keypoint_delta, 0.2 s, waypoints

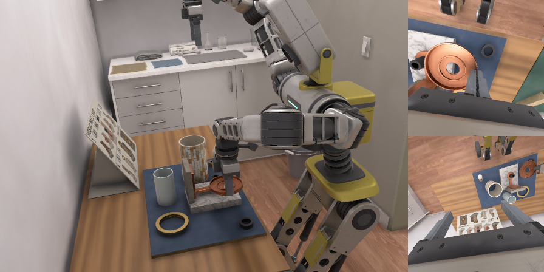R -47 233 1365, 0 100 0, 15 0 -99, 110. L 30 624 951, 0 100 -1, 15 -1 -99, 3. Base. Camera 1551, -3 42 91, 100 8 0

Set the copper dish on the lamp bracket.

R500500500 L485484548499501506500501497 B500500500
